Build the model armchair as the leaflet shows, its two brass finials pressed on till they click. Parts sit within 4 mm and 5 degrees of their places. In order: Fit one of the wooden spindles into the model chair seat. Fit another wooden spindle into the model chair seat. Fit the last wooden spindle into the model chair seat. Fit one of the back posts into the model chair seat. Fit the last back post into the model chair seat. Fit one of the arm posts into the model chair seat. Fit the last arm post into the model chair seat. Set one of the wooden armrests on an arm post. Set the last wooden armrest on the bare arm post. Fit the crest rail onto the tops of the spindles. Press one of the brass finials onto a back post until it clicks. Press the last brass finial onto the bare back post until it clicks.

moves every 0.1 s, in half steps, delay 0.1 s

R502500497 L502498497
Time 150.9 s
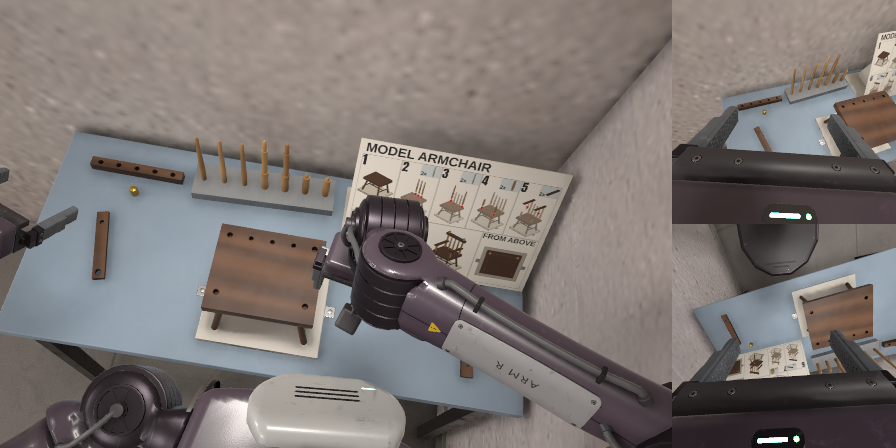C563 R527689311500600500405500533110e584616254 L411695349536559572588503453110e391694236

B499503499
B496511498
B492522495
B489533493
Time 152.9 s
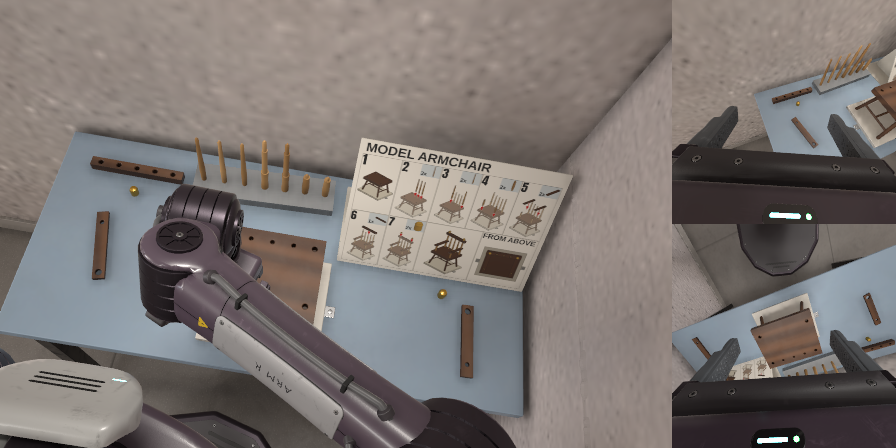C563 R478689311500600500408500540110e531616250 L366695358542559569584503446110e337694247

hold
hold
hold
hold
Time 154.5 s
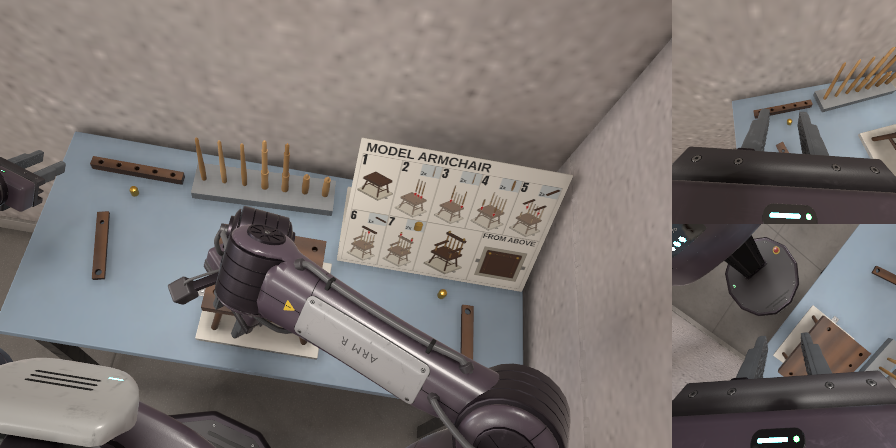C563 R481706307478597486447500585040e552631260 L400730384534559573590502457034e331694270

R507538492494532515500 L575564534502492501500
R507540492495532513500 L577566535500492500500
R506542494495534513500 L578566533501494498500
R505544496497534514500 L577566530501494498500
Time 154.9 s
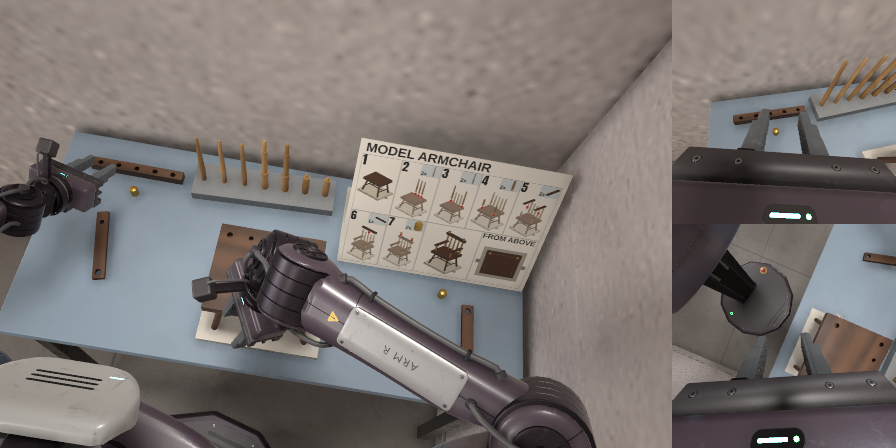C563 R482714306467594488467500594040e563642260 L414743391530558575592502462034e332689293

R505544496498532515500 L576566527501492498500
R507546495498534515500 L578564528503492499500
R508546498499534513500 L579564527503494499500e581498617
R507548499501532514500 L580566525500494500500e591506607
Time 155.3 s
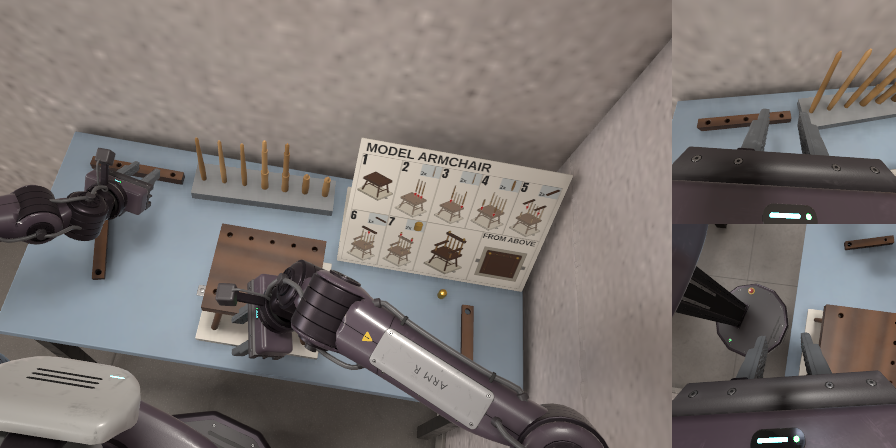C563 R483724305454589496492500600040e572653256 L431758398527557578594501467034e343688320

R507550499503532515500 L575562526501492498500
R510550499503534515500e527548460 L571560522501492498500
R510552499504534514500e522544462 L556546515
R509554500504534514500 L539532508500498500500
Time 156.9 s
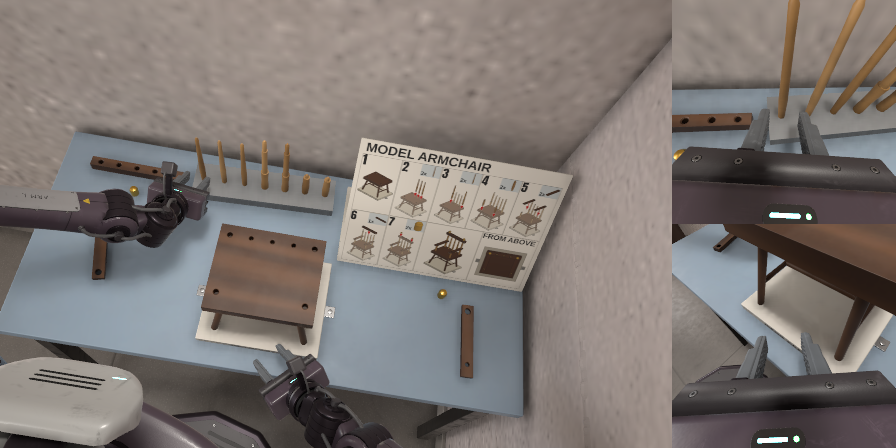C563 R495776310453561564581500559040e582698226 L453777406522557579596500473034e369694343

R505516503
hold
R498498499500500500500
hold
hold
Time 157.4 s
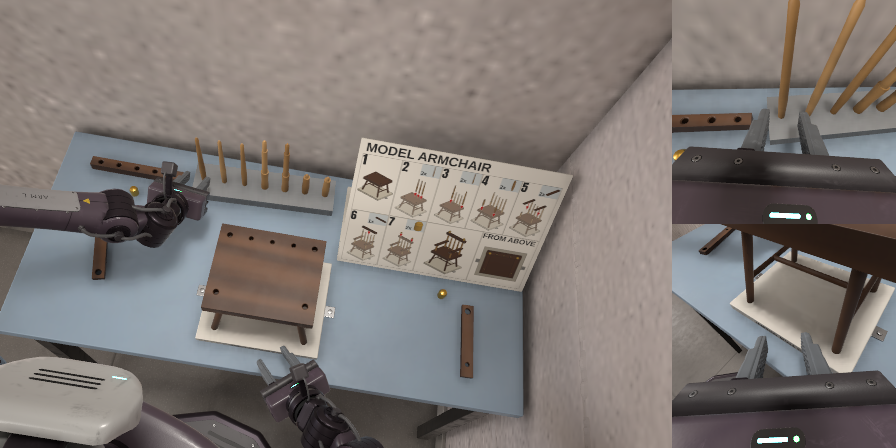C563 R497780311457558570585500552040e582701227 L453777406522557579596500473034e369694343

hold
R497498498 L498498499
R497496498 L497498498
hold
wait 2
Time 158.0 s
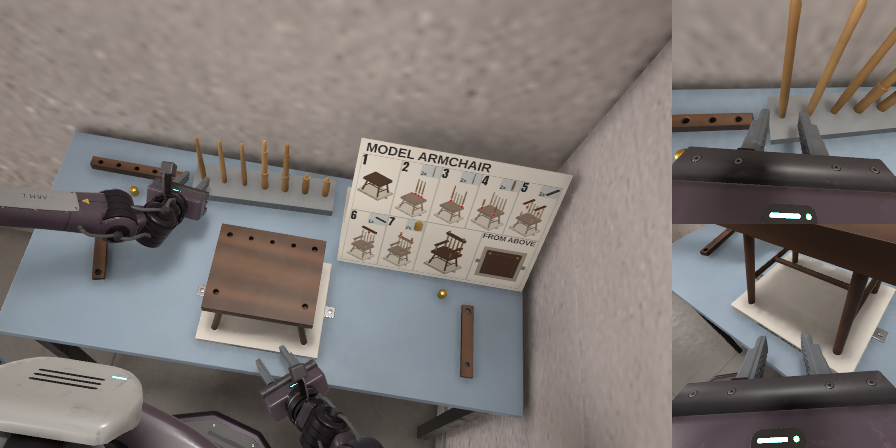C563 R496780311457558570585500552040e582701227 L453777406522557579596500473034e369693343

L504506514
L507514529
L510518535
L510514535
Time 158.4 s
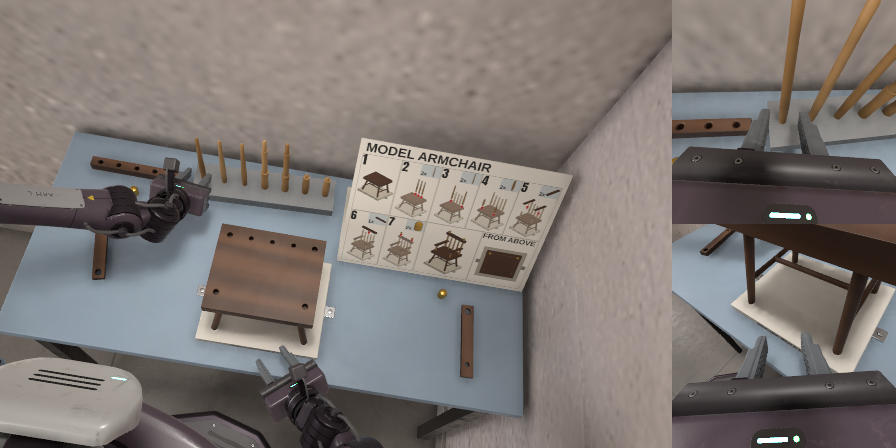C563 R496780311457558570585500552040e582701227 L454779410522557579596500473034e371694344

L507508532
L507506525
L504502514
R499500497
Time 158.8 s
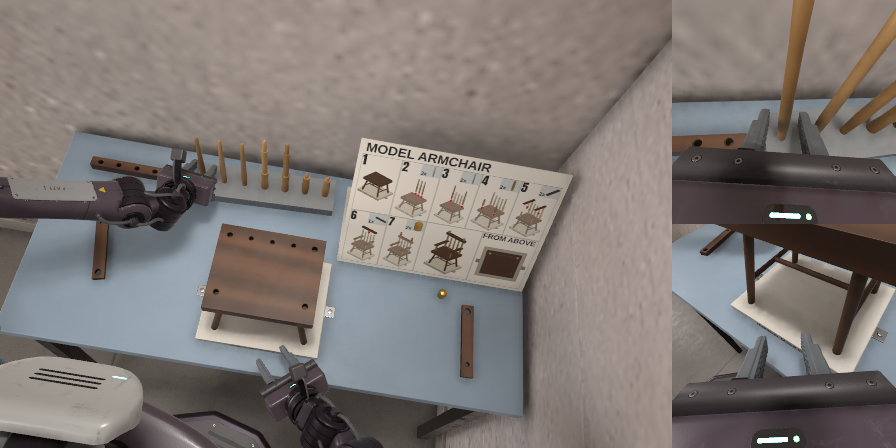C563 R496780311457558570585500552040e582701227 L456782417522557579596500473034e376696346

hold
L499498497500500500466
hold
L500498500
hold
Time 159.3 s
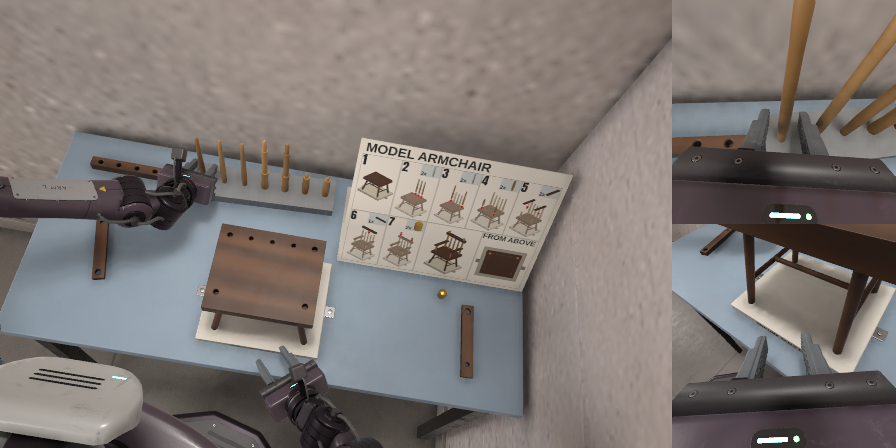C563 R496780311457558570585500552040e582701227 L456782417522557579596500473030e376696346

hold
hold
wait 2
L499474497
L499450493
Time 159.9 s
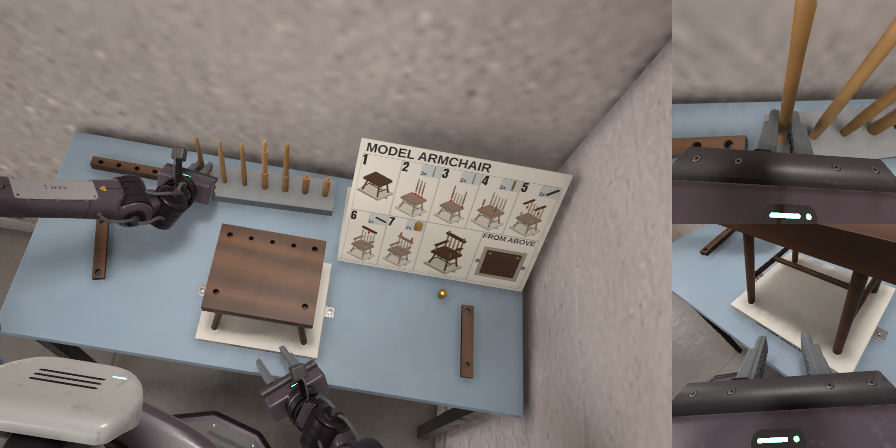C563 R496780311457558570585500552040e582701227 L456782417522557579596500473012e376696346

L506436469500506500500
L512432442500514500500
L522426429501518498500e464470482
L533424426501518498500e475470488
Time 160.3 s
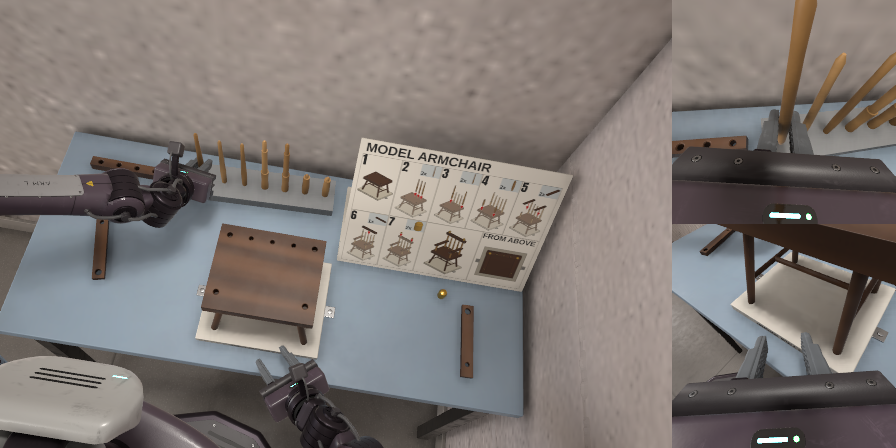C563 R496780311457558570585500552040e582701227 L457769411526557578595500468012e369692343

L545426429502518501500
L556428433500520500500
L567434435500520500500
L575438437500520500500
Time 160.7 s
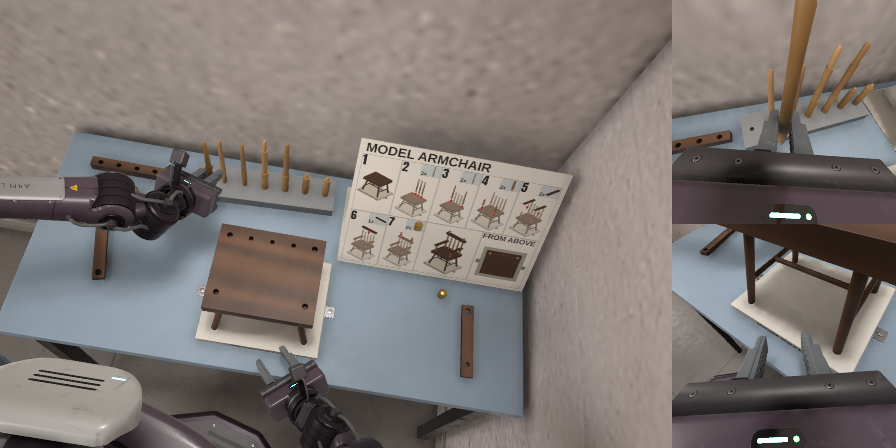C563 R496780311457558570585500552040e582701227 L466753396537556574589500455012e365686342

L581446438500522500500
L586454438500522500500e559480526
L589466436500522500500e570478531
L590476434500522500500
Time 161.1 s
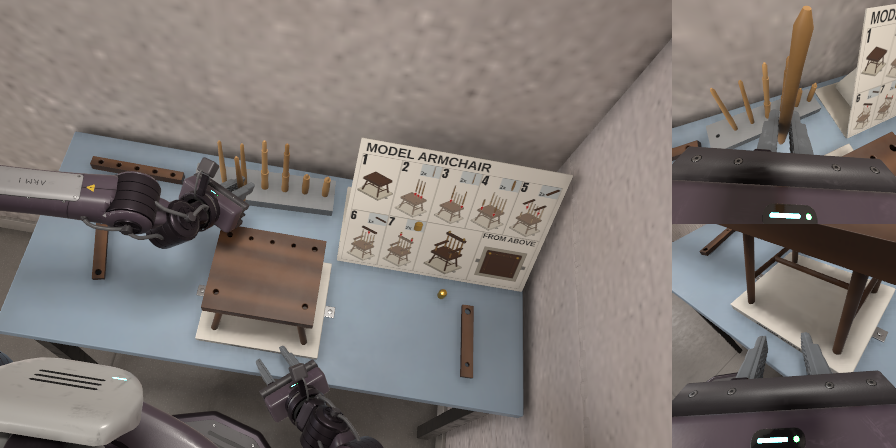C563 R496780311457558570585500552040e582701227 L482742384547556568582500443012e375683347

L586488429500522500500
L575498428500520500500
L557504440498516499500
L536506456498512499500
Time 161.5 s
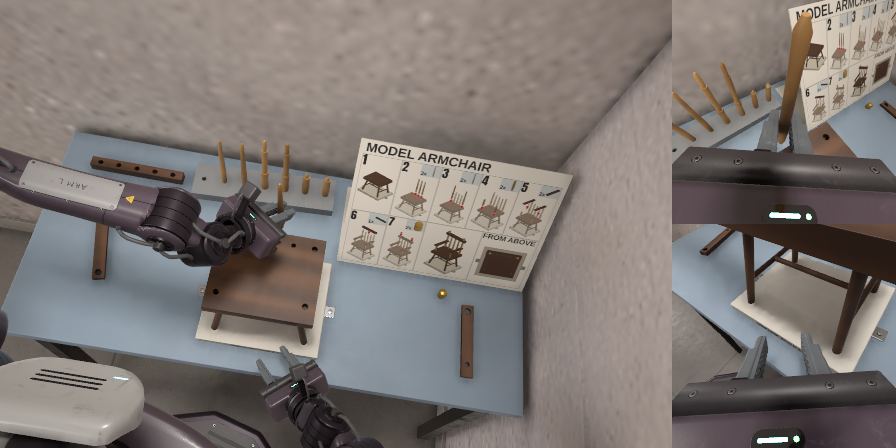C563 R497780311457558570585500552040e582701227 L501738369558556559572500430012e391681351

L517504475
hold
hold
hold
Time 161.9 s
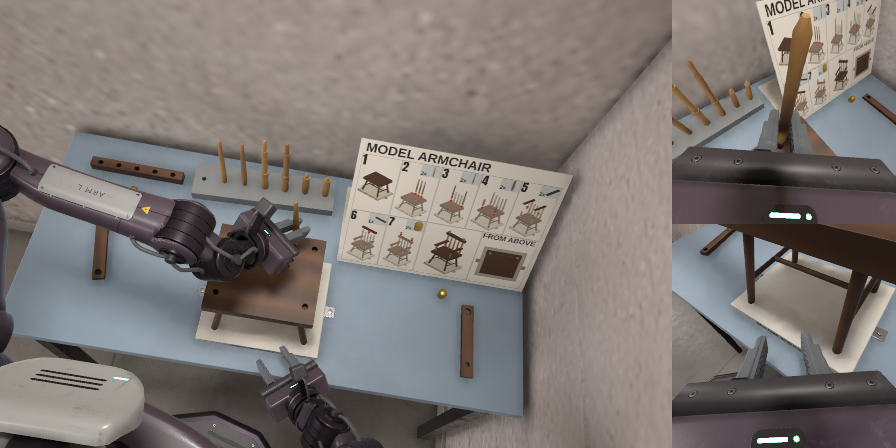C563 R497780311457558570585500552040e582701227 L509739361562556555567500425012e395682352

hold
L498504499498500503500
L497512498496500507500
L498518496496500507500
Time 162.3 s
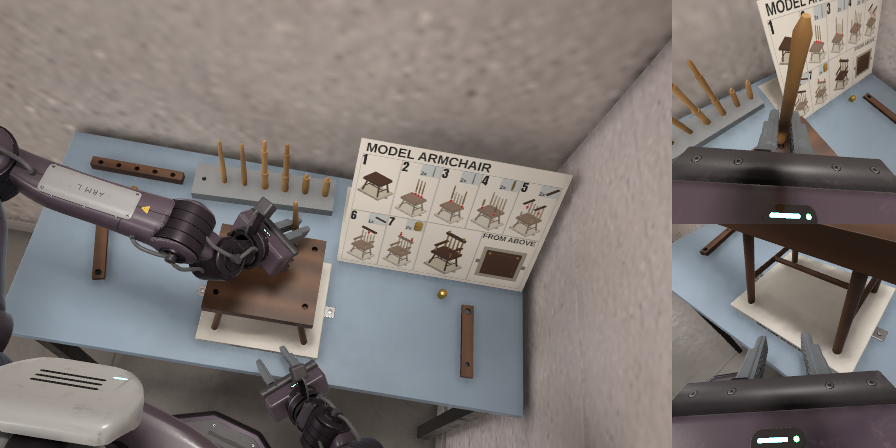C563 R497780311457558570585500552040e582701227 L508740361562557555567500425012e396682352

L498528496
L496538495
L495546497
L497548498
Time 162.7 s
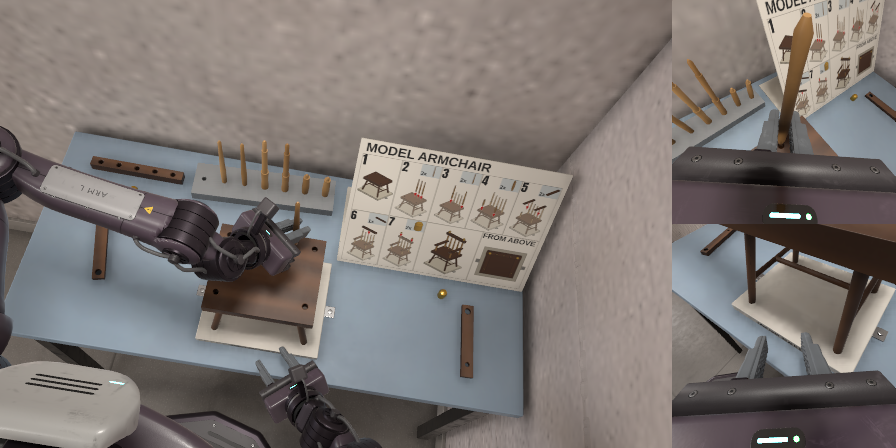C563 R496780311457557570585500552040e582701228 L509740361561557555567501426012e397683352

hold
hold
hold
L497508498499500502500
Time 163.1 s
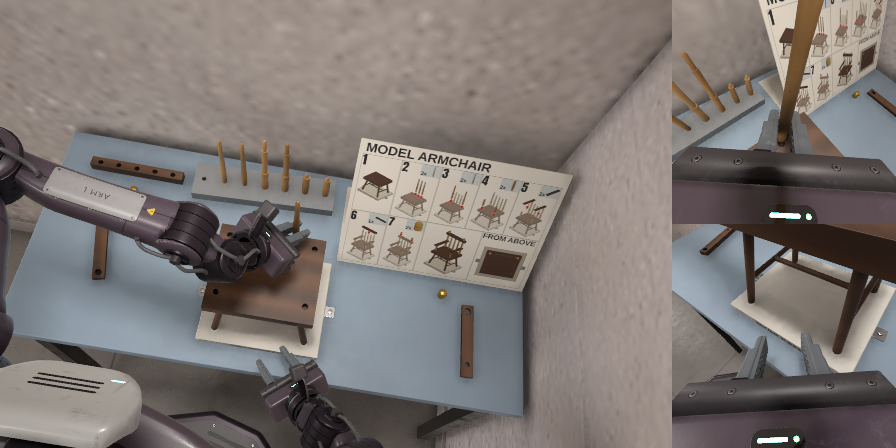C563 R497780311457558570585500552040e582701228 L509743362560558555567500426012e397684353

L497496498500500500500
L495482497501502498500e494486499
L494470494505502496500
L495478493
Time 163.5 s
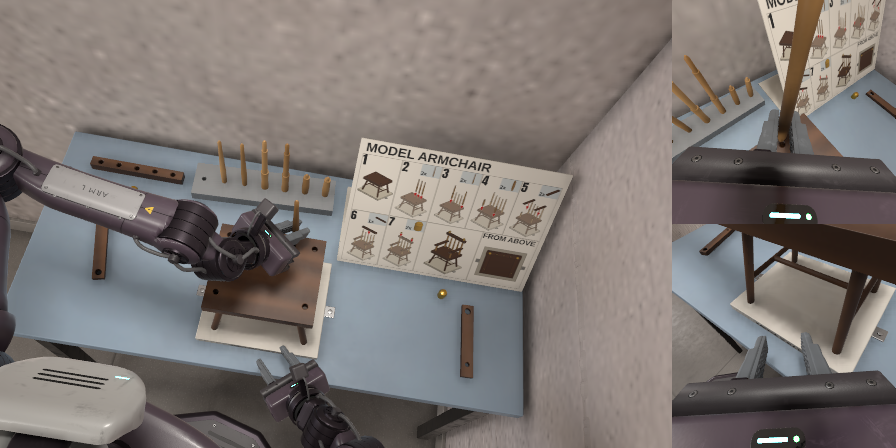C563 R497780311457558570585500552040e582702227 L508741362561558554566500425012e396683352

L498490496
hold
hold
L499506497495500504500
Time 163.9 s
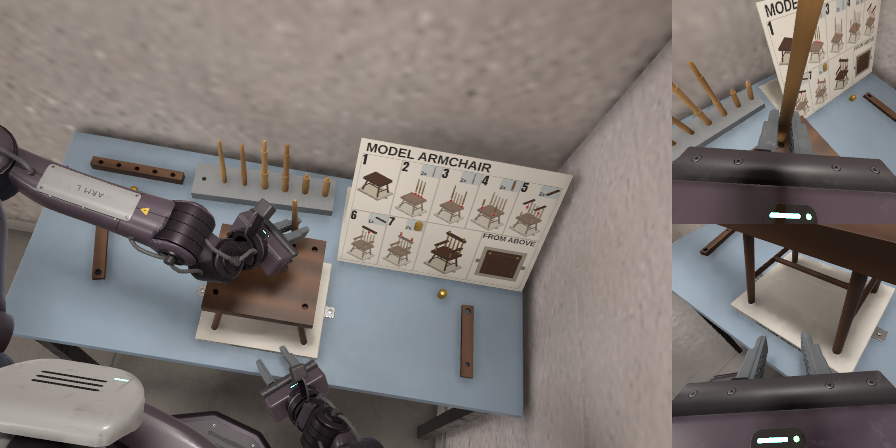C563 R497780311457558570585500552040e582702227 L508739361562556555566501425012e395681352

L499512497491500508500
L498512499491500508500
L498512499493500505500
L498516499
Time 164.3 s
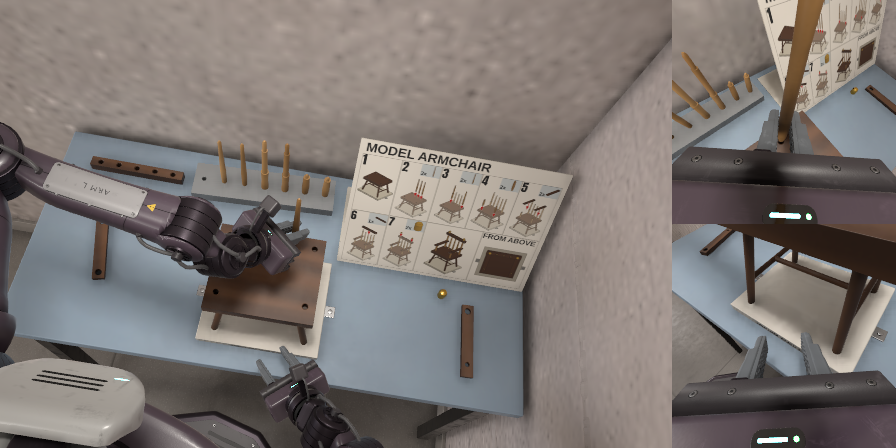C563 R497780311457558570585500552040e582702227 L508742361559563551566500425012e397681352

L498520499
L498520499
L498518499
L497510498
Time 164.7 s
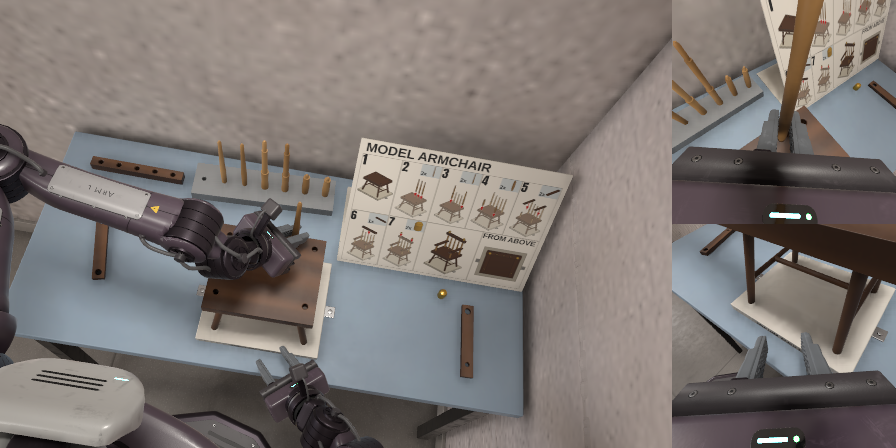C563 R497780311457558570585500552040e582702227 L508746361558563551566499425012e398683353

hold
hold
L498498499500500500515
hold
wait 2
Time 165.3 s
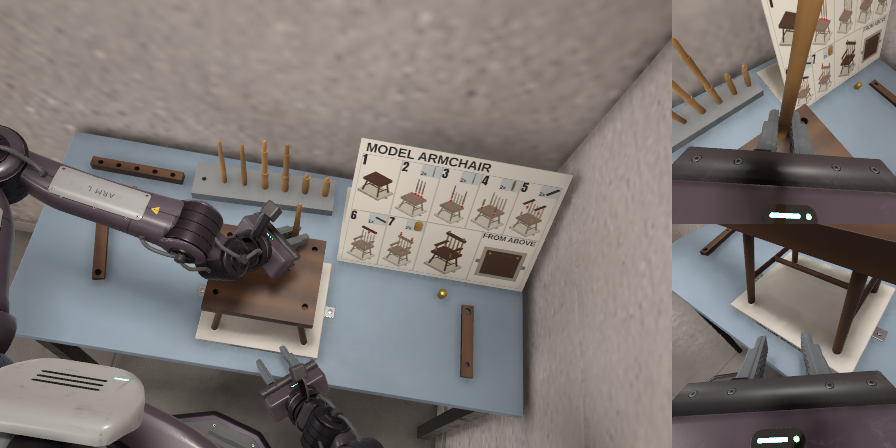C563 R497780311457558570585500552040e582702227 L508747361558563551566499425012e398684353

hold
hold
L496498495
L480492482
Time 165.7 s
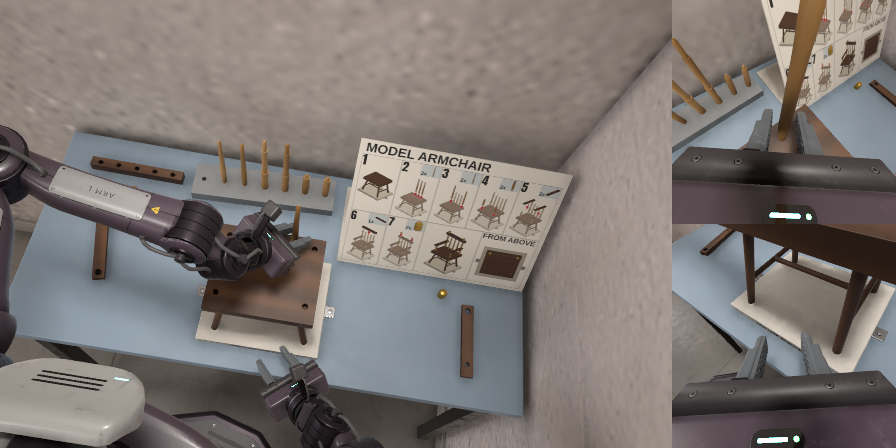C563 R497780311457558570585500552040e582702227 L508747361558563551566499425027e398684353

L458484472500500500507
L436476487500502500500
L421472513501506498500
L419482541502510497500e373498460
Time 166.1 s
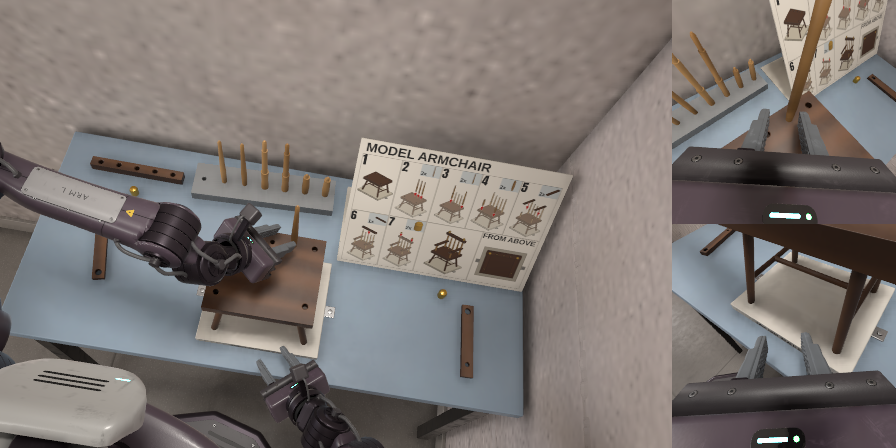C563 R497780311457557570585500552040e582702227 L498743358559563550565500424034e390683351

L422498561504512498500e378504447
L427512571504512498500
L432528574502512497500
L441540572501514498500
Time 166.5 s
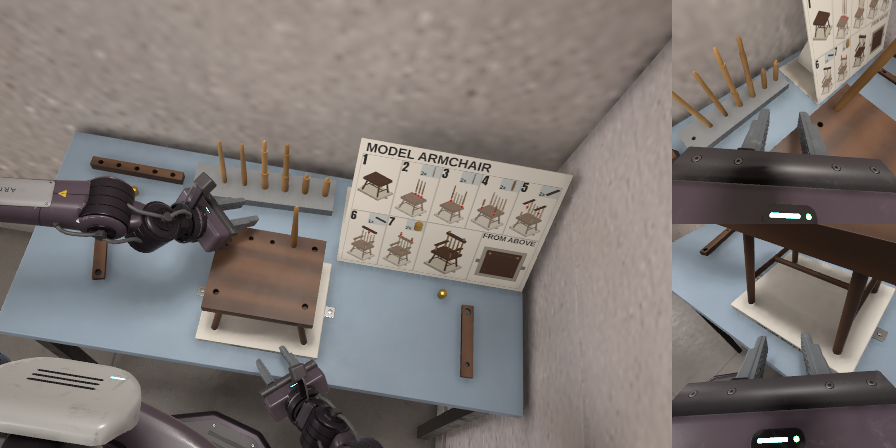C563 R496780311457558570585500552040e582701228 L483743370564561547559500420034e364684341

L448548572501512498500
L452558569502510497500
L454562568504510498500
L457566568504510498500
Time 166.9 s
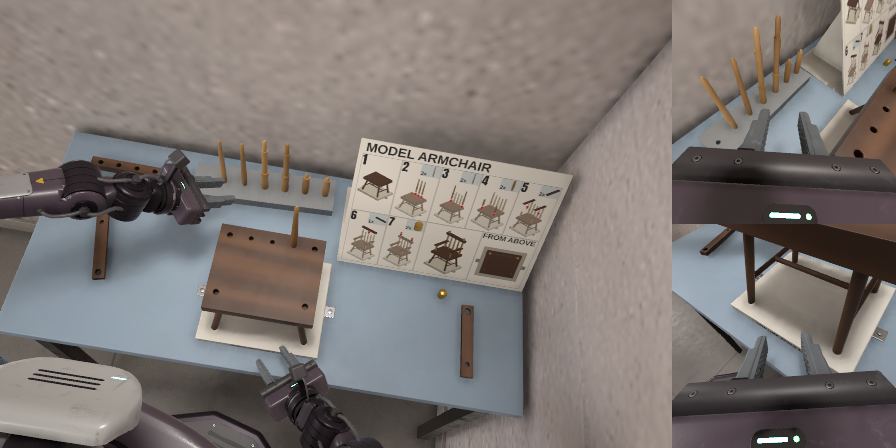C563 R496780311457558570585500552040e582701228 L472754386569559541552499414034e355688334

L461566565501510498500
L463568562501510498500
L467564557501508498500e529520521
L475550543501506498500e529514521
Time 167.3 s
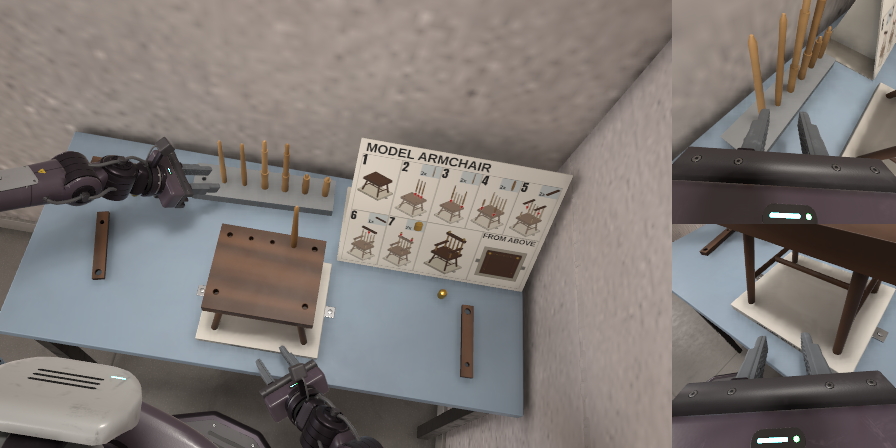C563 R496780311457558570585500552040e582701228 L461771402573558536544500410034e358692336

L483532530501504498500
L489514515
L496502502
hold
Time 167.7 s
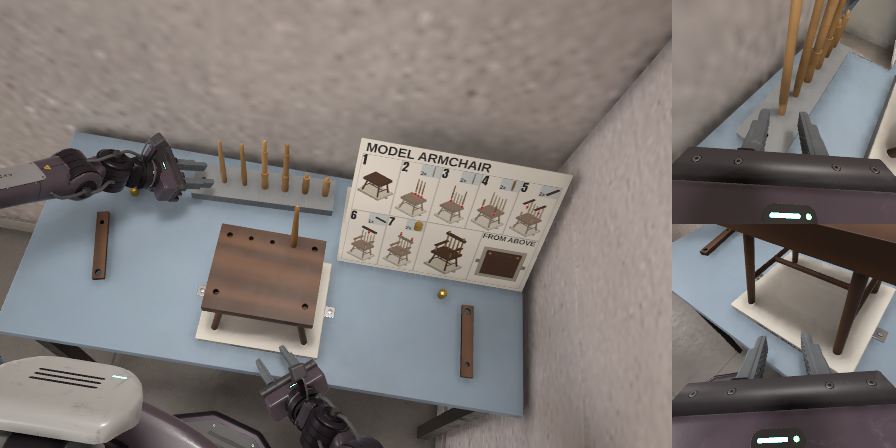C563 R496780311457558570585500552040e582701227 L458777408575557534541499409034e362695339

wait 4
L501498498
hold
hold
L515506506
